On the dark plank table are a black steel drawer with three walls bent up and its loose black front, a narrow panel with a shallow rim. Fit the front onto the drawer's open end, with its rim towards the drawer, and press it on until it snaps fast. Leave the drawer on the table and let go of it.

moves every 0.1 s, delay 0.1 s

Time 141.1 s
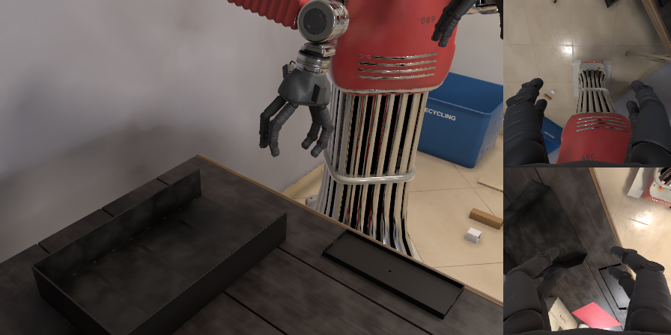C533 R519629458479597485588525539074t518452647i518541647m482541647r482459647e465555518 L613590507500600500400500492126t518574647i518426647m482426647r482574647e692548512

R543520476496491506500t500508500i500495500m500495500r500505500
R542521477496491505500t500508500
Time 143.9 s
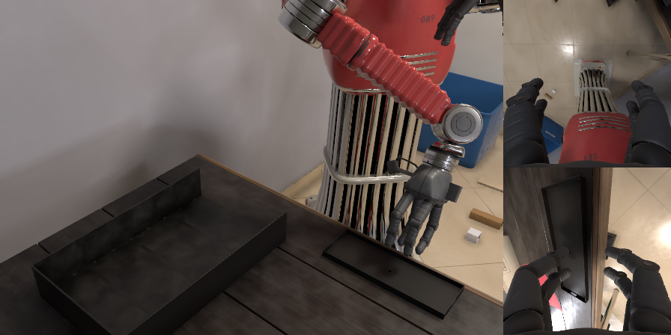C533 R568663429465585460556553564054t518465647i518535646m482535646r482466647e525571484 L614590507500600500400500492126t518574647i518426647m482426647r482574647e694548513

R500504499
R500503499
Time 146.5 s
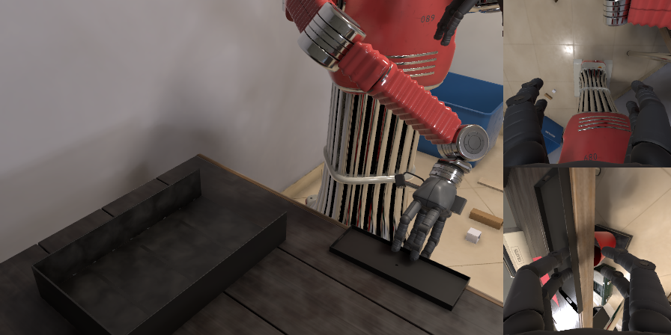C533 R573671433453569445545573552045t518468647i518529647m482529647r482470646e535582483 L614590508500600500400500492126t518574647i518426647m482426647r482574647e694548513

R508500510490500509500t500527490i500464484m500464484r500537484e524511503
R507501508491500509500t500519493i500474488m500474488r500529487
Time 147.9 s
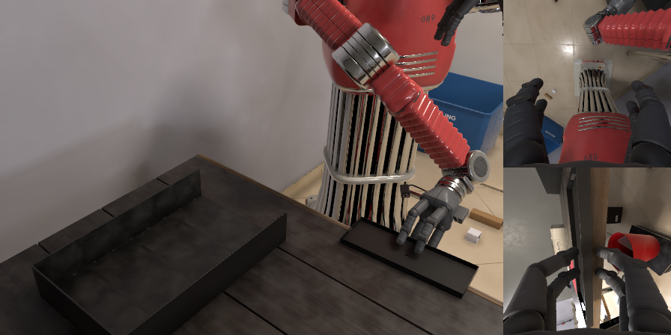C533 R573669433438531428520595523022t518482647i518519647m482519647r482481647e552593487 L614590507500600500400500492126t518574647i518426647m482426647r482574647e694548513

Rt500506500i500494500m500495500r500505500
Rt500505500i500494500m500495500r500505500
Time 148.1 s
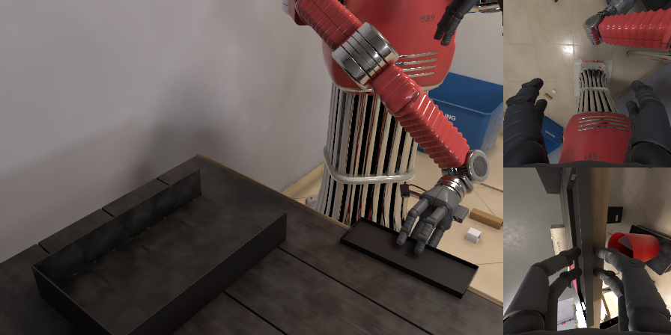C533 R573669433438531428520595523016t518485647i518516647m482516647r482484647e552592487 L614590507500600500400500492126t518574647i518426647m482426647r482574647e694548513

Rt500505500i500495500m500495500r500505500
Rt500506500i500494500m500495500r500505500
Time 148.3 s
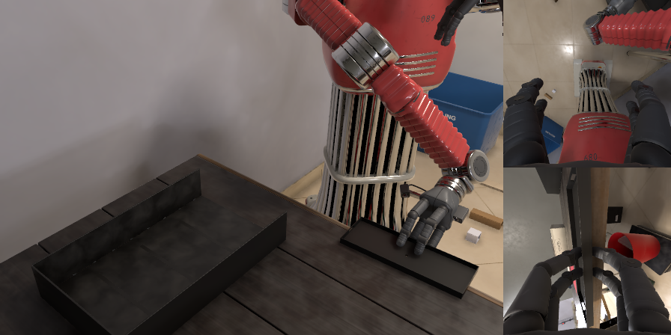C533 R573669433438531428520595523008t518488647i518513647m482513647r482487647e552592487 L614590507500600500400500492126t518574647i518426647m482426647r482574647e694548513

Rt500505500i500494500m500495500r500505500
Rt500500499i500494500m500495500r500505500
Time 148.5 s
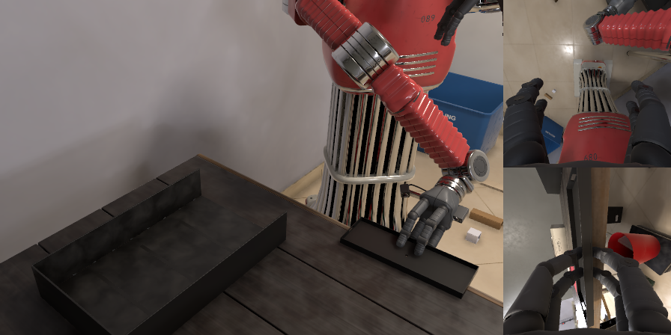C533 R573669433438531428520595523003t518491647i518510647m482510647r482490647e552592487 L614590507500600500400500492126t518574647i518426647m482426647r482574647e694548513

Rt500499499i500499499m500494500r500503500
Rt500511495i500487493m500488494r500513493
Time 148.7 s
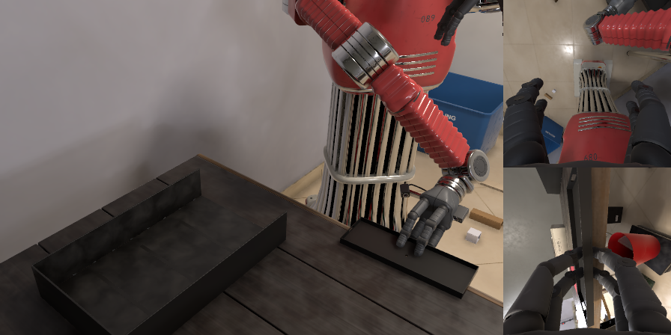C533 R573669433438531428520595523002t518490647i518508648m482508647r482491648e552592487 L614590507500600500400500492126t518574647i518426647m482426647r482574647e694548513

Rt500523489i500473484m500475485r500528483
Rt500530482i500462473m500464473r500539471
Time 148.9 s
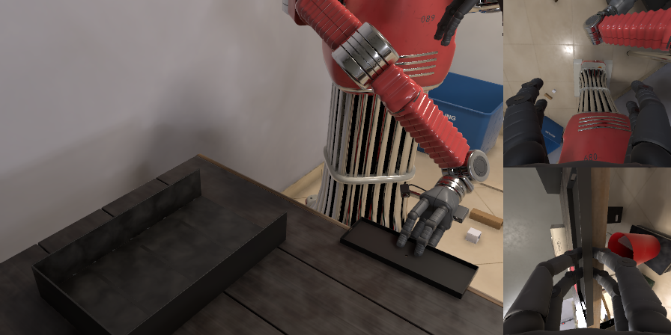C533 R573669433438531428520595523000t518492646i518507646m482507647r482492647e552592487 L614590507500600500400500492126t518574647i518426647m482426647r482574647e694548513

Ri500462473r500537473
R500493501t500527483m500463473r500536474
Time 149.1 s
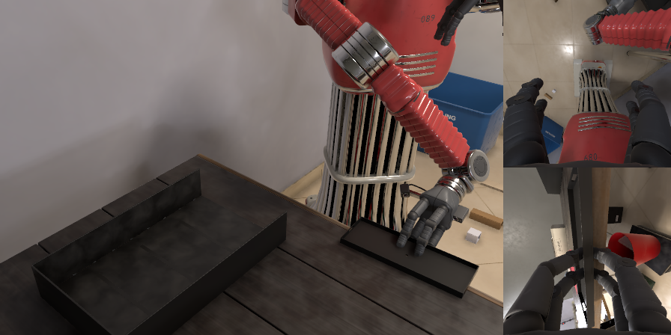C533 R573669433438531428520595523000t518494646i518507646m482507646r482494645e552592487 L614590508500600500400500492126t518574647i518426647m482426647r482574647e694548513

R500485501501500499500r500536475
R493480503505500495500
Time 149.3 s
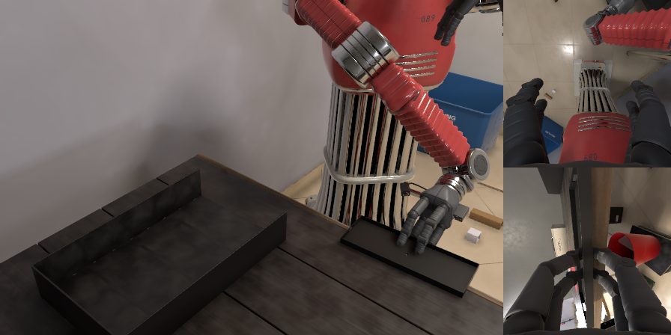C533 R573667433438531428520595524000t518494646i518507646m482507646r482494645e552592487 L614590507500600500400500492126t518574647i518426647m482426647r482574647e694548513

R483481507510501491500
R474480510513501489500
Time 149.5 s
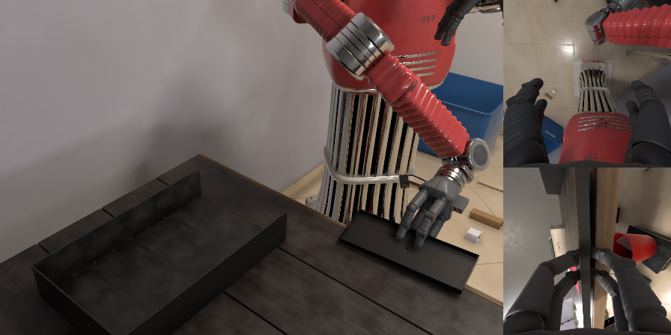C533 R571663434439538430525593529000t518494646i518506646m482506646r482494646e549587485 L614590507500600500400500492126t518574647i518426647m482426647r482574647e694548513

R471481513514500488500
R467481516515500488500
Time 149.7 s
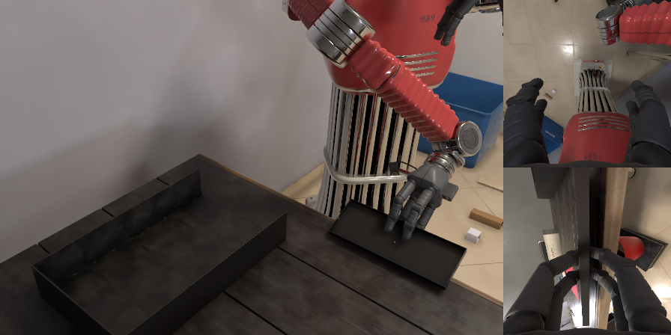C533 R565660437443550435532587538000t518494646i518507646m482506646r482494645e539580484 L614590507500600500400500492126t518574647i518426647m482426647r482574647e694548513

R464482519515501488500e439472507
R461484520514501488500e437474513
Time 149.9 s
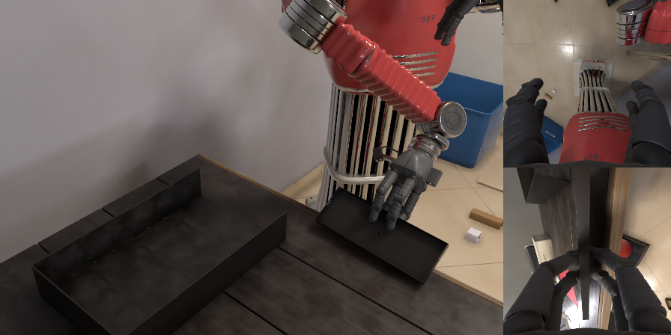C533 R557656440448562441540578548000t518494646i518507646m482506646r482494645e525573484 L614590507500600500400500492126t518574647i518426647m482426647r482574647e694548513

R458485520514501488500
R456487521514501489500
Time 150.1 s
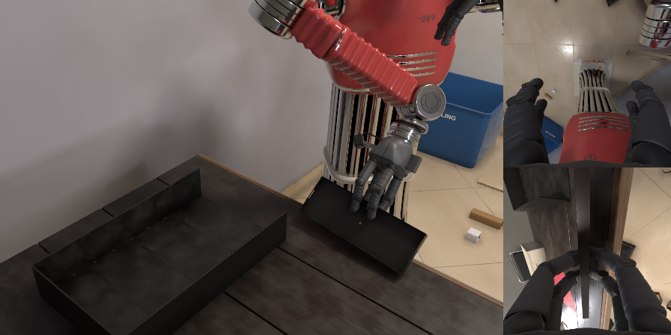C533 R549653445454573449547569555000t518494646i518507646m482506646r482494645e511567487 L614590507500600500400500492126t518574647i518426647m482426647r482574647e694548513

R455488521515501489500
R455489521515501489500
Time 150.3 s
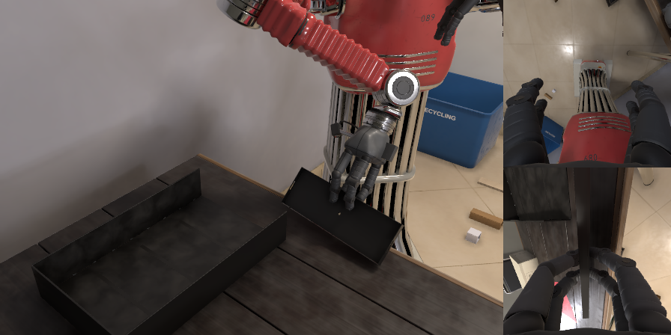C533 R539651450461582458553558562000t518494646i518507646m482506646r482494645e496564492 L614590507500600500400500492126t518574647i518426647m482426647r482574647e694547513

R454490520514501488500e443496540
R454492519514501488500e447500543
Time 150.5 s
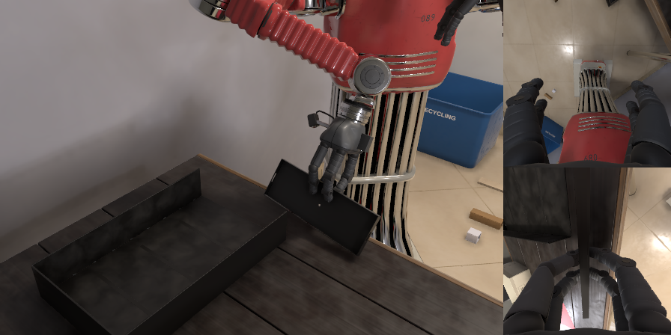C533 R529650454468589468558545568000t518494646i518507646m482506646r482494645e482564499 L614590507500600500400500492126t518574647i518426647m482426647r482574647e694548513

R455493517514500489500
R458495515514500489500
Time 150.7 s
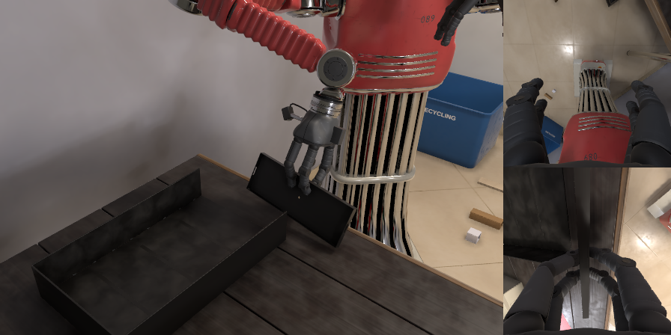C533 R520648459477595477562533572000t518494646i518507646m482506646r482494645e470563509 L614590507500600500400500492126t518574647i518426647m482426647r482574647e694548513

R459496513515501488500
R462497509515501488500
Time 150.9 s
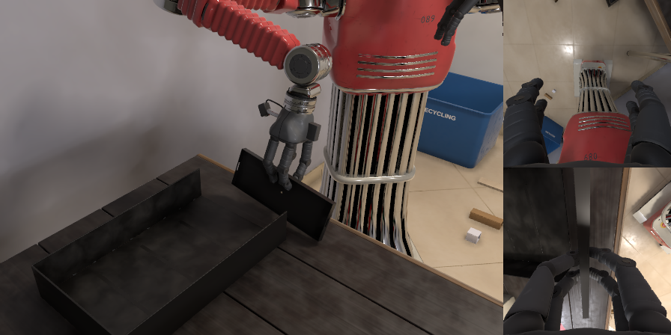C533 R511648462485598488564519574000t518494646i518507646m482506646r482494645e461566518 L614590507500600500400500492126t518574647i518426647m482426647r482574647e694548513

R465499506514500489500
R472500503512500491500
